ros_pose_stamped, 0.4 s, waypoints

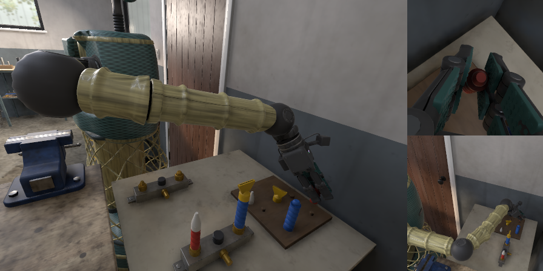R 939 126 95, 60 23 -77, 37 -93 0, 18. Base. Camera 1009 -400 434, -64 64 -41, 69 72 5
pose: {position: {x: 0.9387, y: 0.1256, z: 0.0948}, orientation: {x: -0.924, y: -0.175, z: -0.334, w: 0.062}}
gripper: {position: 0.0177}
base: {forward: 0.0000, left: 0.0000, turn_left: 0.000}

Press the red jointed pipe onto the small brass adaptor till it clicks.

pose: {position: {x: 0.8111, y: 0.0352, z: 0.1174}, orientation: {x: -0.958, y: -0.007, z: -0.286, w: 0.014}}
gripper: {position: 0.0000}
base: {forward: 0.0002, left: 0.0000, turn_left: 0.000}
